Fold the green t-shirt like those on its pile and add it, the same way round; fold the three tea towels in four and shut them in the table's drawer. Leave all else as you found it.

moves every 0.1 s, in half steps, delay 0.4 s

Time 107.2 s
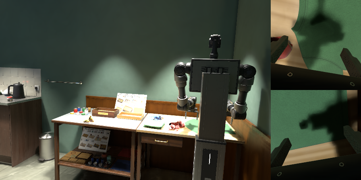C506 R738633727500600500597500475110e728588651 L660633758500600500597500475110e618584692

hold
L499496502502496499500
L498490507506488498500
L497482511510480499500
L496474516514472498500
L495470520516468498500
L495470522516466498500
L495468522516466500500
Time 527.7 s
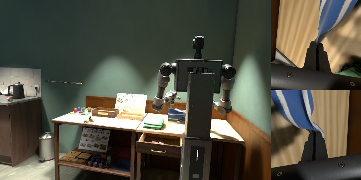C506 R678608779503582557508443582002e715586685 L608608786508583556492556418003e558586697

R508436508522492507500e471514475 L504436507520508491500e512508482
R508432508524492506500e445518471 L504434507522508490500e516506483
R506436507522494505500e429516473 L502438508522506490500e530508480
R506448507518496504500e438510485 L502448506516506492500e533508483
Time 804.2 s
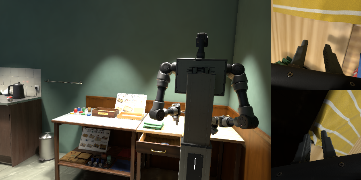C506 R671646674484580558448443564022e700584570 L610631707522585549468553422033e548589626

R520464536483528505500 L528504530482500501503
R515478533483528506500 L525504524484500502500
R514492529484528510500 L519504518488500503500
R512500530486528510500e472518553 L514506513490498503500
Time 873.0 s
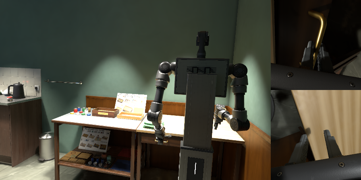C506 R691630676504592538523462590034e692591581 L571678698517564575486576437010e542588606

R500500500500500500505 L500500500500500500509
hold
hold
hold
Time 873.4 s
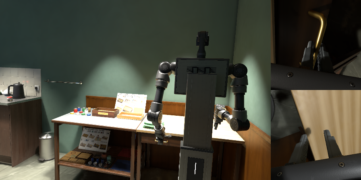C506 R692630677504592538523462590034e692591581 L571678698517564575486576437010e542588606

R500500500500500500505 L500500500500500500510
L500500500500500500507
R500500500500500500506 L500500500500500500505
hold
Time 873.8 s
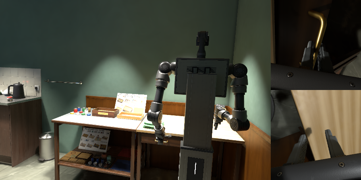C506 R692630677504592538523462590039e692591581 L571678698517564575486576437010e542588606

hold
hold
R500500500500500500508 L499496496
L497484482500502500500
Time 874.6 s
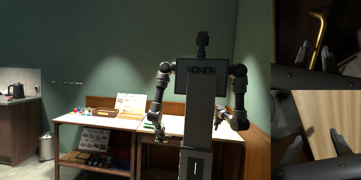C506 R692630677504592538523462590058e692591581 L571678698517565574486576437025e542588606

R501500502500500500504 L491472480494484485505
L494472485493482481500
R500500500500500500504 L494474485493482481505
L492474486493480481500
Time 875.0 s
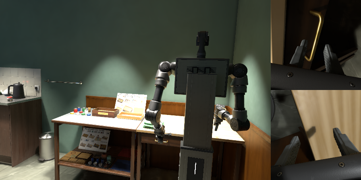C506 R691630676504592538523462590070e693591581 L570670690517565574487576436035e537584596

R500500500500500500504 L494474485492480479505
L494472485493482481500
R500500500500500500504 L494472485493482481506
L492474486493482481500
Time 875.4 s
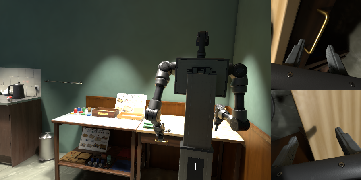C506 R691630677504592538523462590078e693591581 L568665686516567573505573432045e536582589

R500500500500500500504 L494474485493480481505
R500500500 L494474485493480481500
R500500500500500500504 L494474485493482481505
L494474485493482481500
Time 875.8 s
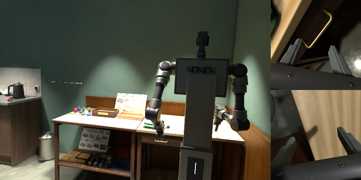C506 R691630677504592538523462590086e693591581 L567659683516568571525567430056e536579584

L492474486493480481506
L491474490492478479500
R500500500500500500505 L492474494492476479507
L491474496493472481500
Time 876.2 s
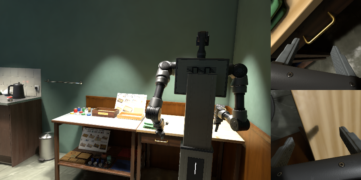C506 R692630677504592538523462590094e693591581 L565654680516570570543559431066e536576579

L493474496493472481506
L493474496493472481500
R500500500500500500504 L491474496493474481506
L492474494492474479500
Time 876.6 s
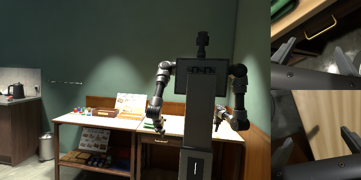C506 R691630677504592538523462590099e693591581 L563648678514572568561548437079e537573574

R500500500500500500503 L490474494492474479507
L491474496493472481500
L493474496491472482506
L493476496491472480500
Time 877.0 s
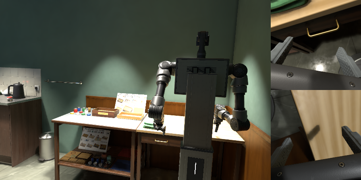C506 R691630677504592538523462590103e693591581 L562643677511573567579535449091e540572571

R500500500500500500504 L493476496492474479506
L492476494493474481500
R500498500 L492476494494476483500
L495484497495484489500
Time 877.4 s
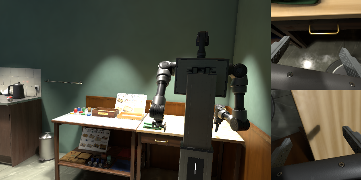C506 R691630677504592538523462590106e693591581 L560637676508576564591520464104e542570568

Le506502498
hold
hold
hold
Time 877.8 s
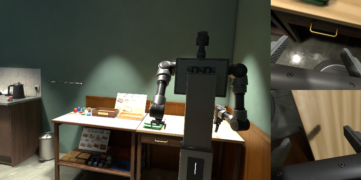C506 R691630677504592538523462590110e693591581 L558633675507578562598506481110e542569567

hold
hold
L498502501
hold
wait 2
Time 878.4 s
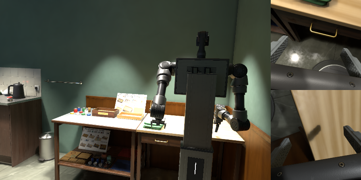C506 R692630677504592538523462590110e693591581 L558632675507579561598505482110e542570567

hold
hold
hold
hold
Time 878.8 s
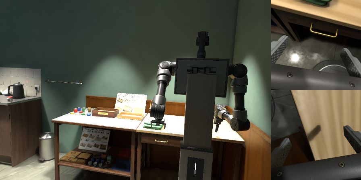C506 R692630677504592538523462590110e693591581 L558633675507579561598505482110e542570567

hold
hold
hold
hold
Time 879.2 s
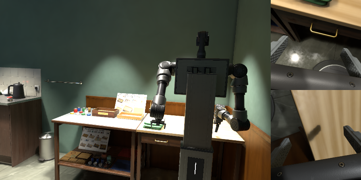C506 R692630677504592538523462590110e693591581 L558633675507579561598505482110e542570567

hold
hold
hold
hold
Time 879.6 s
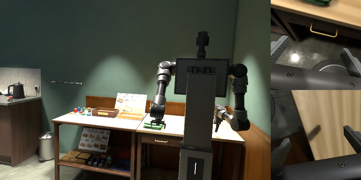C506 R692630677504592538523462590110e693591581 L558633675507579561598505482110e542570567

done
